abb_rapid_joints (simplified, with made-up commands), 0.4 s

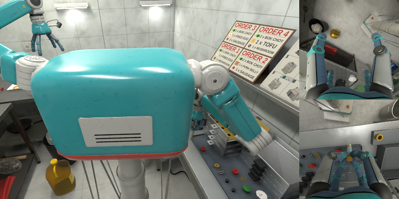R joints -12 39 -13 135 38 -107 72, 229 -330 135, -1 3 -100, 78 -62 -2, 10, tips 0 -11 122, 12 0 123, 0 12 123, -11 0 123. L joints 85 88 -54 99 -70 111 -54, 396 417 536, 0 0 -100, 0 -100 0, 126, tips 0 73 123, 73 0 123, 0 -73 123, -73 0 123. Torso joints 659. Base. Camera -473 -88 746, 86 0 -52, -2 -100 -2
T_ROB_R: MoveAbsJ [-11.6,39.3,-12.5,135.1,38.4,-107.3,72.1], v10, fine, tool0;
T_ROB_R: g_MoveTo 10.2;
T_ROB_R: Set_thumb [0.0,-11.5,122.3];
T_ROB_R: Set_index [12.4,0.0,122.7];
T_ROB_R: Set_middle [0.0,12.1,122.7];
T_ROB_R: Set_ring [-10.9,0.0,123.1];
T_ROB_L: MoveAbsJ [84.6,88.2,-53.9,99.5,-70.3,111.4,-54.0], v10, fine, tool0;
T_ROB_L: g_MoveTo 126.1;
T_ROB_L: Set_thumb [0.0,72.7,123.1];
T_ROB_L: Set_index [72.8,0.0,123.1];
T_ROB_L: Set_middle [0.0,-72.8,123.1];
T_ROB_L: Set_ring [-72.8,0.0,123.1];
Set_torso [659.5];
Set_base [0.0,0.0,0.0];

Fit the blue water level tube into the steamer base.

T_ROB_R: MoveAbsJ [12.6,47.8,-28.7,123.5,49.7,-101.5,62.3], v300, fine, tool0;
T_ROB_R: g_MoveTo 0.0;
T_ROB_R: Set_thumb [0.0,0.2,115.6];
T_ROB_R: Set_index [-6.3,0.0,111.1];
T_ROB_R: Set_middle [0.0,-5.7,111.9];
T_ROB_R: Set_ring [8.7,0.0,110.5];
T_ROB_L: MoveAbsJ [84.8,88.2,-53.9,99.4,-70.2,111.6,-53.9], v10, fine, tool0;
Set_torso [658.6];
